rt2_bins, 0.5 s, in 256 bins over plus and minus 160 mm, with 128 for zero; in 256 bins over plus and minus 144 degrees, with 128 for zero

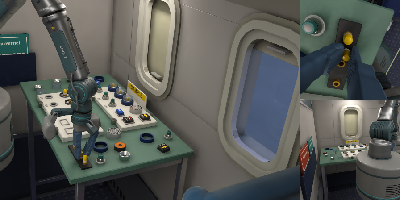R 341 -357 30, -3 0 -100, -100 5 3, 13. Base. Camera -18 -1403 755, 47 78 -41, 88 -47 9

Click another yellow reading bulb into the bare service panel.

0 133 151 150 128 128 128 229 128 128 128
